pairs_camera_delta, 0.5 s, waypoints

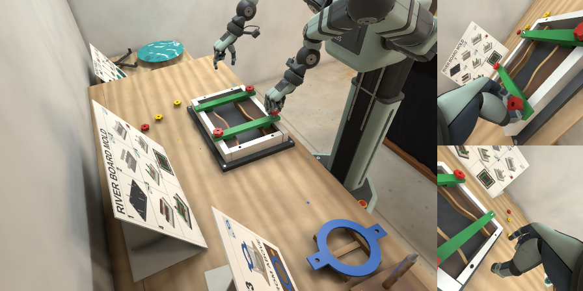R 22 -309 1051, 6 73 68, -93 29 -22, 38, tips 13 5 104, 13 74 105, 5 37 62, -8 33 55. L 190 -120 947, 7 72 69, 92 -31 24, 15, tips 12 -20 105, 12 -57 105, 6 -38 52, -8 -36 47. Base. Camera 681, -7 -72 -69

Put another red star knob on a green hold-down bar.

R: position x=+0 y=+0 z=+0 grip=+1 thumb thumb_x=+0 thumb_y=+0 thumb_z=+0 index index_x=-1 index_y=+0 index_z=+0 middle middle_x=+0 middle_y=+0 middle_z=+0 ring ring_x=+0 ring_y=+0 ring_z=+0 | L: position x=+1 y=+5 z=+4 grip=-15 thumb thumb_x=+0 thumb_y=-5 thumb_z=-1 index index_x=+1 index_y=+4 index_z=-1 middle middle_x=+0 middle_y=+0 middle_z=+0 ring ring_x=+0 ring_y=+0 ring_z=+0 | base forward=+0 left=+0 turn_left=+0.0
